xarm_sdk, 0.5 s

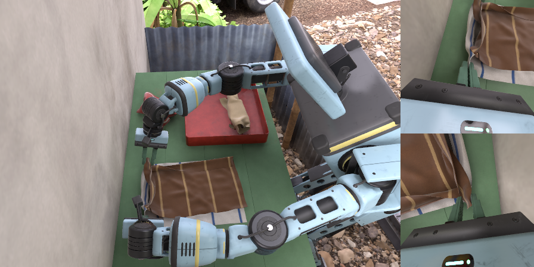R 727 -13 30, 20 29 -93, 98 -1 21, 20. L 726 228 45, 10 -67 -73, -99 0 -14, 2. Base. Camera 583 736 974, -4 -68 -73, -100 6 0
right.set_servo_cartesian([726.9, -13.2, 30.0, 167.2, -16.6, 93.4])
right.set_gripper_position(158)
left.set_servo_cartesian([726.2, 228.4, 44.5, -169.2, -41.7, -97.3])
left.set_gripper_position(15)
base.move(0.0, 0.0, 0.0)

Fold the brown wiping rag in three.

right.set_servo_cartesian([748.1, -15.9, 30.1, 158.7, -15.5, 95.7])
right.set_gripper_position(181)
left.set_gripper_position(23)
base.move(-0.1, 0.0, 0.0)
